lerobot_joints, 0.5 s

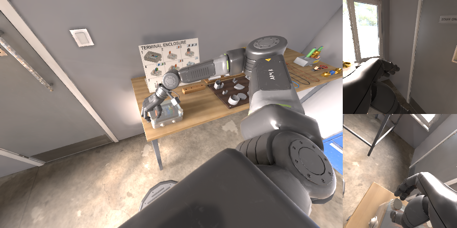R joints 104 54 -120 111 112 -37 -34, 406 -155 87, 0 0 -100, 25 97 -1, 29, tips 15 25 124, 24 69 126, 6 69 125, -10 40 66, -21 39 59. L joints 77 121 -30 139 76 -72 102, 294 444 448, 74 -9 -66, -40 -86 -33, 96, tips 15 12 123, 21 -106 124, 4 -106 125, -13 -107 122, -28 -104 102. Torso joints 345. Base. Head -32 50. Camera 59 -40 552, 53 -34 -78, -54 -84 1
{"right_j1.pos": 104.4, "right_j2.pos": 54.4, "right_j3.pos": -119.7, "right_j4.pos": 111.1, "right_j5.pos": 112.1, "right_j6.pos": -37.1, "right_j7.pos": -34.2, "right_grip.pos": 31, "right_thumb_x.pos": 14.8, "right_thumb_y.pos": 24.5, "right_thumb_z.pos": 124.3, "right_index_x.pos": 24.2, "right_index_y.pos": 69.2, "right_index_z.pos": 125.8, "right_middle_x.pos": 6.0, "right_middle_y.pos": 68.9, "right_middle_z.pos": 125.2, "right_ring_x.pos": -9.9, "right_ring_y.pos": 40.1, "right_ring_z.pos": 65.9, "right_little_x.pos": -21.1, "right_little_y.pos": 39.5, "right_little_z.pos": 59.2, "left_j1.pos": 76.7, "left_j2.pos": 121.4, "left_j3.pos": -29.7, "left_j4.pos": 139.0, "left_j5.pos": 75.6, "left_j6.pos": -71.7, "left_j7.pos": 101.8, "left_grip.pos": 100, "left_thumb_x.pos": 15.0, "left_thumb_y.pos": 12.0, "left_thumb_z.pos": 123.1, "left_index_x.pos": 21.1, "left_index_y.pos": -105.6, "left_index_z.pos": 124.2, "left_middle_x.pos": 4.0, "left_middle_y.pos": -106.2, "left_middle_z.pos": 125.3, "left_ring_x.pos": -12.6, "left_ring_y.pos": -106.9, "left_ring_z.pos": 121.5, "left_little_x.pos": -28.2, "left_little_y.pos": -104.4, "left_little_z.pos": 102.2, "t1.pos": 345.4, "forward.pos": 0.0, "left.pos": 0.0, "turn_left.pos": 0.0, "pan.pos": -32.3, "tilt.pos": 50.5}

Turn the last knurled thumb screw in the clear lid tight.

{"right_j1.pos": 93.1, "right_j2.pos": 40.8, "right_j3.pos": -105.7, "right_j4.pos": 88.6, "right_j5.pos": 130.3, "right_j6.pos": -76.2, "right_j7.pos": -94.9, "right_grip.pos": 31, "right_thumb_x.pos": 14.7, "right_thumb_y.pos": 24.7, "right_thumb_z.pos": 124.3, "right_index_x.pos": 24.2, "right_index_y.pos": 69.3, "right_index_z.pos": 125.8, "right_middle_x.pos": 6.0, "right_middle_y.pos": 69.4, "right_middle_z.pos": 125.2, "right_ring_x.pos": -9.9, "right_ring_y.pos": 40.1, "right_ring_z.pos": 66.1, "right_little_x.pos": -21.6, "right_little_y.pos": 39.4, "right_little_z.pos": 58.6, "left_j1.pos": 76.9, "left_j2.pos": 121.5, "left_j3.pos": -30.2, "left_j4.pos": 139.3, "left_j5.pos": 75.3, "left_j6.pos": -71.5, "left_j7.pos": 101.9, "left_grip.pos": 100, "left_thumb_x.pos": 15.0, "left_thumb_y.pos": 12.0, "left_thumb_z.pos": 123.1, "left_index_x.pos": 21.1, "left_index_y.pos": -105.6, "left_index_z.pos": 124.2, "left_middle_x.pos": 4.0, "left_middle_y.pos": -106.2, "left_middle_z.pos": 125.3, "left_ring_x.pos": -12.6, "left_ring_y.pos": -106.9, "left_ring_z.pos": 121.5, "left_little_x.pos": -28.2, "left_little_y.pos": -104.4, "left_little_z.pos": 102.2, "t1.pos": 347.2, "forward.pos": 0.1, "left.pos": -0.2, "turn_left.pos": 0.0, "pan.pos": -32.3, "tilt.pos": 50.5}
